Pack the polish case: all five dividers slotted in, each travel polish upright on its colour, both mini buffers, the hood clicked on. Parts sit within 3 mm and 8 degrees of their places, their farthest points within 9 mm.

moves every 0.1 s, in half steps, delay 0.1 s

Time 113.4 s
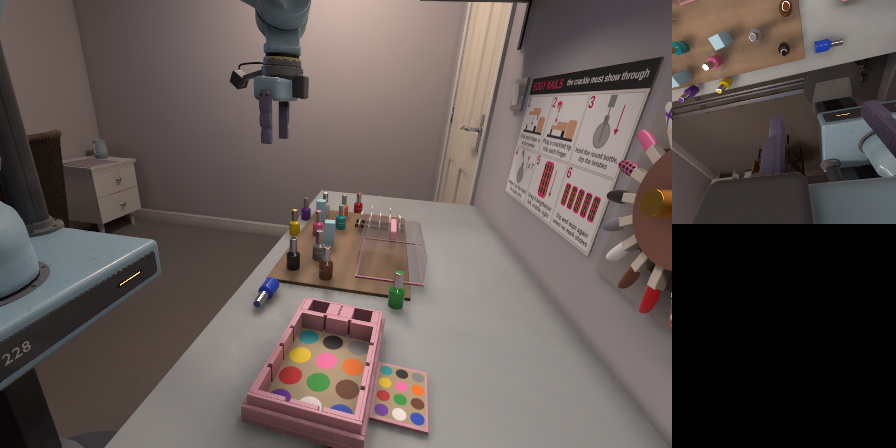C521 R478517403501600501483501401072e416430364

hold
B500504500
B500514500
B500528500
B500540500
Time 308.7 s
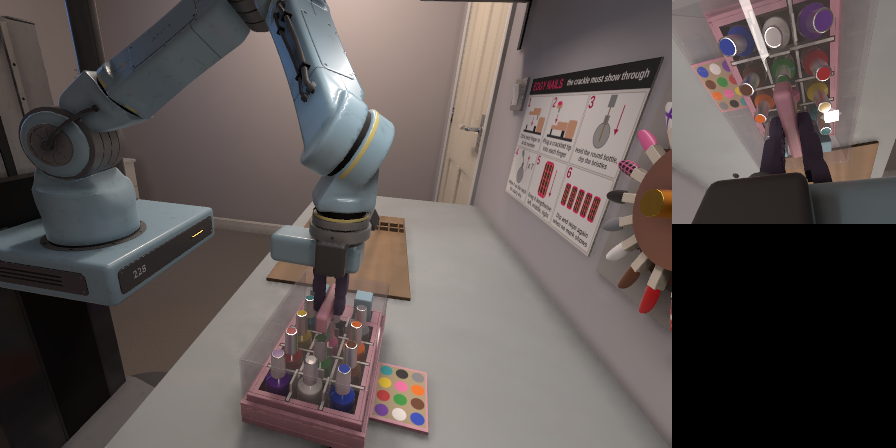C521 R505561335501600498403501523014e470462392

R501536502
hold
hold
R501520502
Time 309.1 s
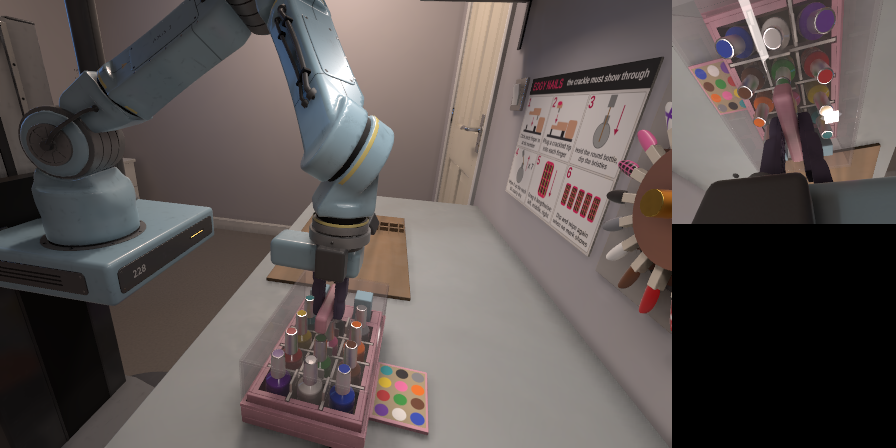C521 R505562335500600498403501524014e471463392

R501510502
R501502502
R501494502
R501492502
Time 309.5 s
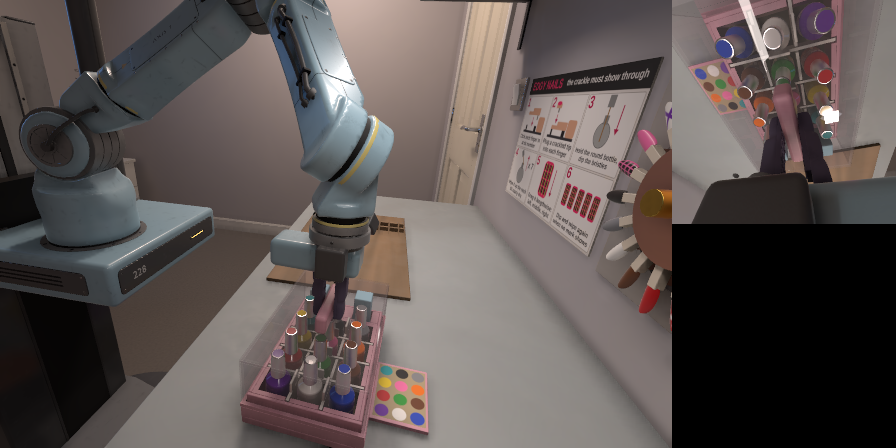C521 R505562335500600498403501524014e471463392

hold
hold
R501494502
R501498502500498500512
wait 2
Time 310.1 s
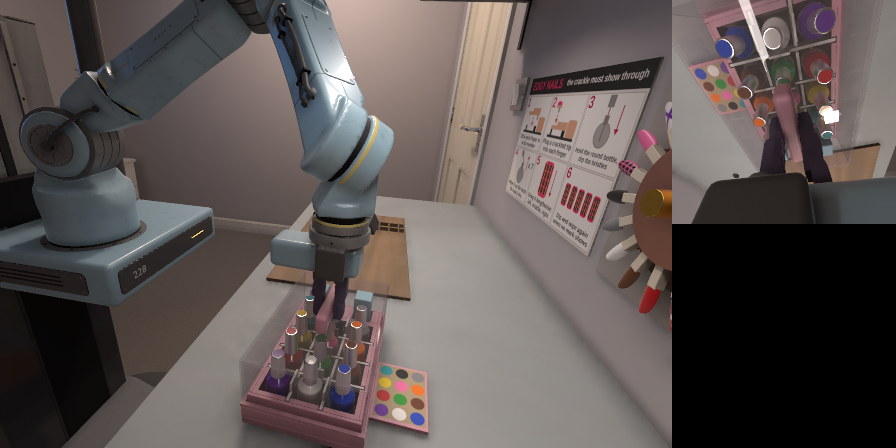C521 R505562335500600498403501523014e471463392

hold
R500500500
R502490499
R504474499500500500540
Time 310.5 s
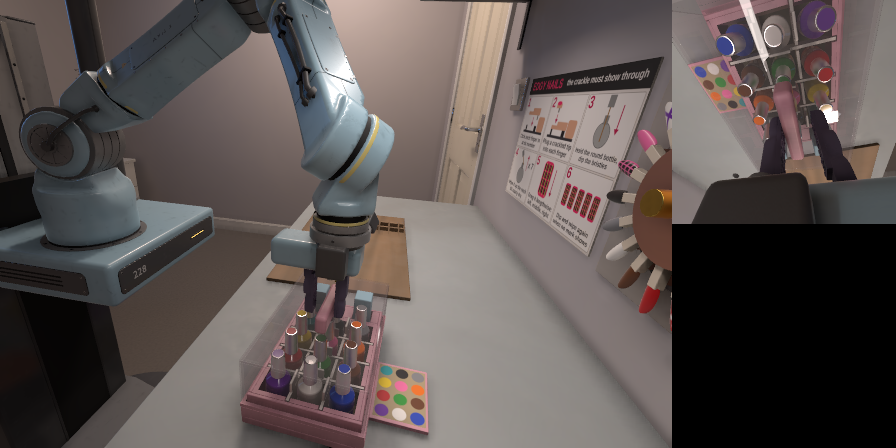C521 R505562335500600498403501523026e470462392

R502450499500500500540
R496430501500500500540
R480424503500500500539
R470426504
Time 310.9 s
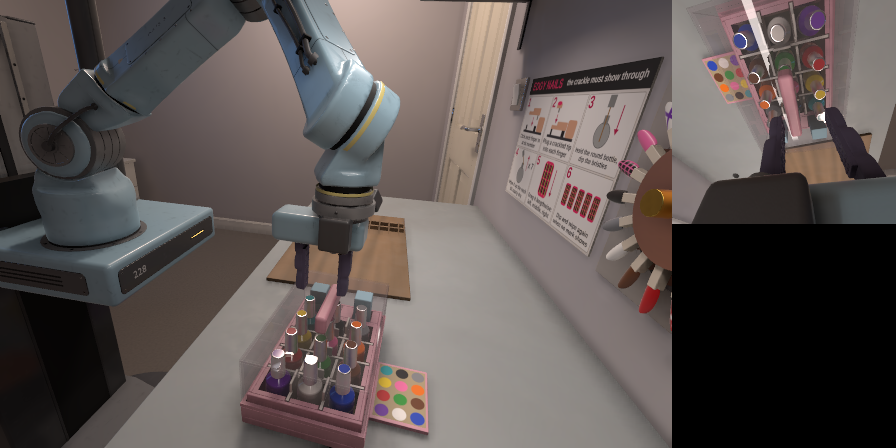C521 R505552335500600498403501523046e466457394

R474444505
R484466502
R492486502
hold
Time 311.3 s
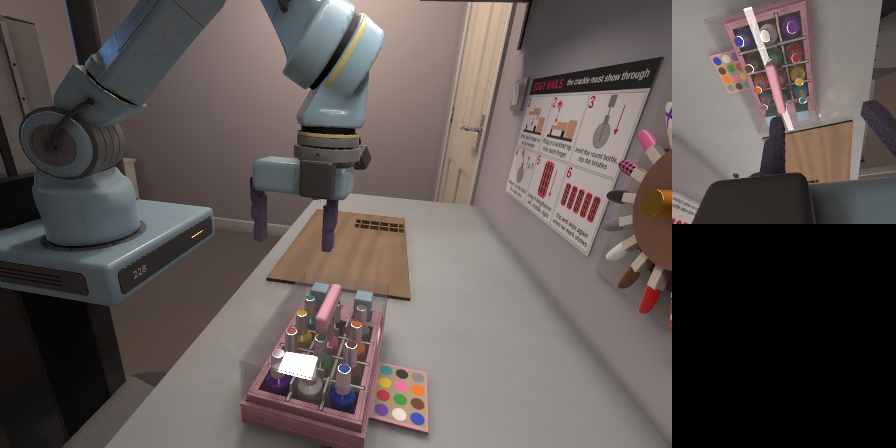C521 R500540336501600498403501523072e459449396

hold
hold
hold
hold
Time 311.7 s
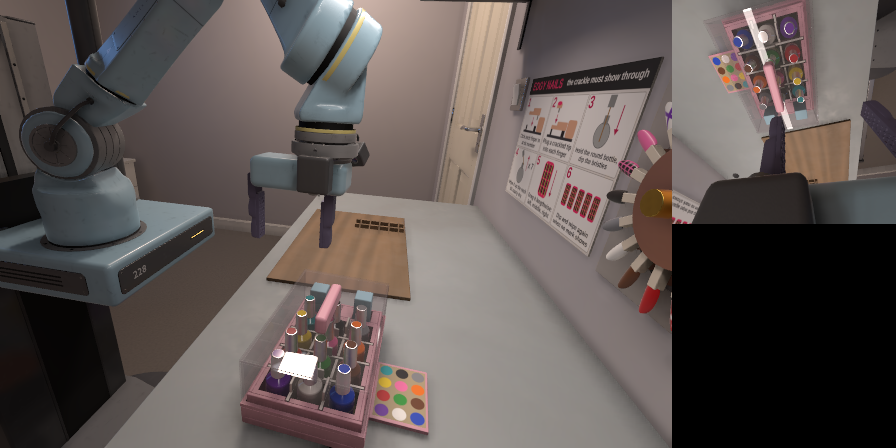C521 R499539336500600498403501523072e458449396

hold
hold
hold
hold
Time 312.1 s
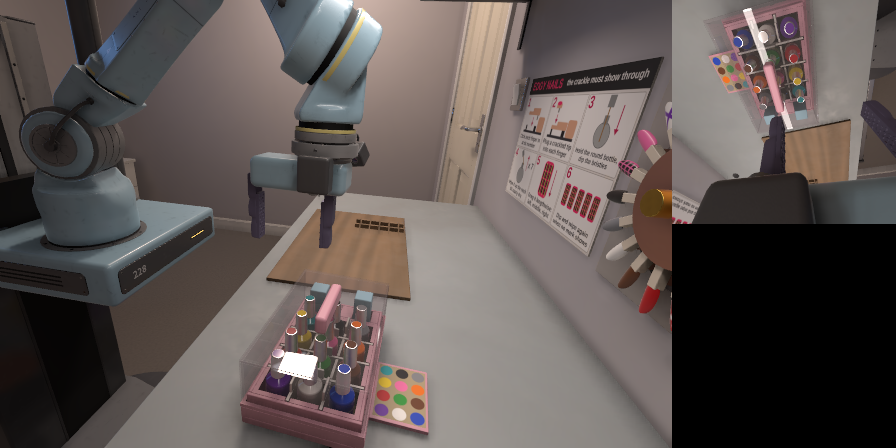C521 R499539336500600498403501523072e458449396

done
